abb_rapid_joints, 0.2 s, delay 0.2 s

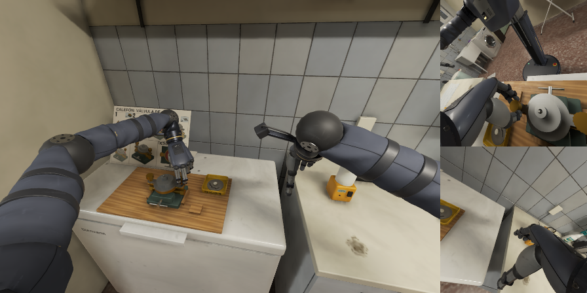R joints 91 17 -74 97 -124 98 -106, 560 4 222, 0 0 -100, 100 0 0, 96, tips 15 -12 123, 21 106 124, 4 106 125, -13 107 122, -28 104 102. L joints 96 51 -103 61 130 -103 -118, 523 372 115, 1 0 -100, 62 79 0, 19, tips 15 -30 124, 24 -63 126, 6 -64 125, -10 -43 56, -22 -42 51. Torso joints 668. Base. Camera 132 36 553, 78 35 -52, 40 -92 0
T_ROB_R: MoveAbsJ [91.1,16.7,-74.0,97.5,-123.7,97.7,-106.5], vmax, fine, tool0;
T_ROB_R: g_MoveTo 96.0;
T_ROB_R: Set_thumb [14.9,-12.0,123.1];
T_ROB_R: Set_index [21.1,105.6,124.2];
T_ROB_R: Set_middle [3.9,106.3,125.3];
T_ROB_R: Set_ring [-12.6,106.7,121.6];
T_ROB_R: Set_little [-28.2,104.4,102.2];
T_ROB_L: MoveAbsJ [95.9,51.5,-103.0,60.6,129.8,-102.5,-117.9], vmax, fine, tool0;
T_ROB_L: g_MoveTo 18.8;
T_ROB_L: Set_thumb [14.9,-29.9,124.1];
T_ROB_L: Set_index [23.9,-63.2,125.7];
T_ROB_L: Set_middle [5.8,-64.2,125.3];
T_ROB_L: Set_ring [-10.4,-43.1,55.6];
T_ROB_L: Set_little [-22.2,-42.1,50.9];
Set_torso [668.5];
Set_base [0.0,0.0,0.0];

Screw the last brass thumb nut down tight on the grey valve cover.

T_ROB_R: MoveAbsJ [91.1,16.7,-74.1,97.3,-123.7,97.6,-106.6], vmax, fine, tool0;
T_ROB_L: MoveAbsJ [95.8,51.1,-102.9,60.0,129.9,-102.6,-117.8], vmax, fine, tool0;
T_ROB_L: g_MoveTo 4.2;
T_ROB_L: Set_thumb [14.2,-36.0,122.6];
T_ROB_L: Set_index [23.4,-59.2,124.7];
T_ROB_L: Set_middle [5.8,-61.3,124.3];
T_ROB_L: Set_ring [-10.7,-42.4,55.8];
T_ROB_L: Set_little [-21.6,-41.3,50.7];
